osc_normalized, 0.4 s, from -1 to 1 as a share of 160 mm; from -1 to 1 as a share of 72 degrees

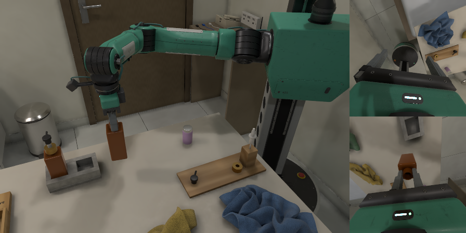R 492 -658 225, 0 0 -100, -90 -44 0, 26. L 572 45 374, 0 0 -100, 0 -100 0, 110. Base. Camera 1118 -375 740, -79 -12 -60, -14 99 -1

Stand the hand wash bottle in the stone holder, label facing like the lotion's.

[0.066, -0.567, -0.051, 0.000, 0.002, 0.109, 0.63, 0.000, 0.000, 0.000, 0.000, 0.000, 0.000, -1.00, 0.000, 0.000, 0.000]
